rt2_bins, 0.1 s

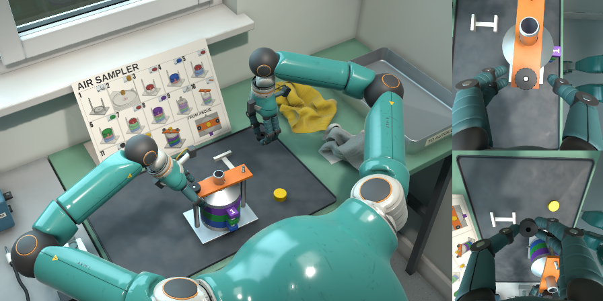R 496 -228 174, -1 -1 -100, -100 -7 1, 23, tips 0 -21 145, 12 19 147, -12 20 146. L 428 19 155, 0 -50 -86, -100 2 -1, 66, tips 0 42 145, 12 -41 147, -12 -41 146. Base. Camera -433 431 1222, 62 -36 -70, -52 -85 -1

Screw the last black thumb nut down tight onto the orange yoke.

0 124 136 135 128 128 141 238 128 128 128 128 128 128 128 128 128 128 128 128 128 128 128 120 128 128 128 128 128 128 128 128 128 128 128 128
